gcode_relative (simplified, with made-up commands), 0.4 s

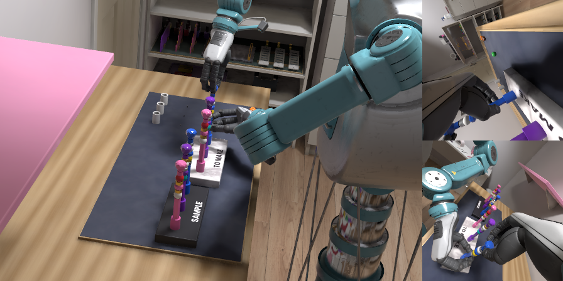R 418 -105 197, 0 -1 -100, 31 95 -1, 17, tips 15 30 124, 21 63 125, 4 61 126. L 416 -103 82, 93 0 -37, 0 100 -1, 4, tips 13 -38 124, 19 -58 125, 2 -57 126. Base. Camera 305 1497 939, 6 -87 -49, -99 -12 10

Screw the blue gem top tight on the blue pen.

T1 G91 G1 X0.1 Y1.4 Z-0.6 A0.0 B0.3 C-24.0 S2.0
T1 M100 (thumb) -0.1 -2.0 1.0
T2 G91 G1 X0.0 Y0.0 Z0.0 A0.0 B0.0 C0.0 S0.0
